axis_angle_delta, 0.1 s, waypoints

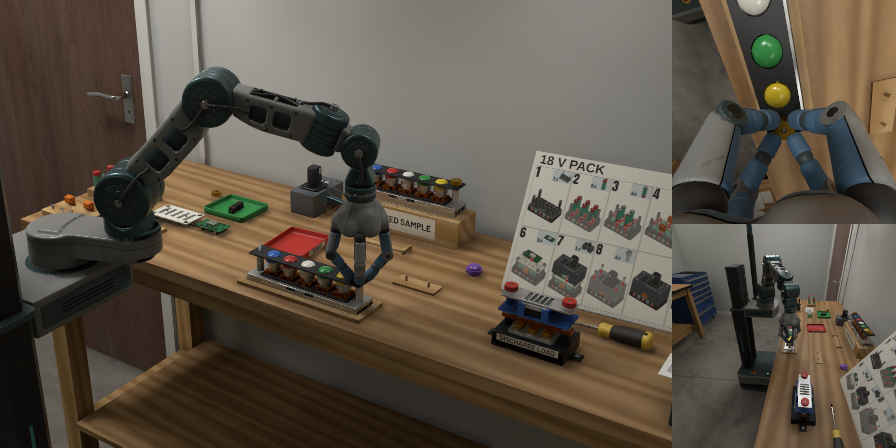R 318 -563 88, 0 0 -100, 54 -84 0, 18, tips 0 -19 156, 19 0 156, 0 18 156, -18 0 157. Base. Camera -1007 -1400 875, 76 51 -40, 56 -83 0

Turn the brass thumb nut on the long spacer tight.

position: 0.0 0.0 0.4; gripper: 2.2; thumb: 0.0 -0.2 0.0; index: 0.2 0.0 0.0; middle: 0.0 0.2 0.0; ring: -0.2 0.0 0.0
base: 0.0 0.0 0.0
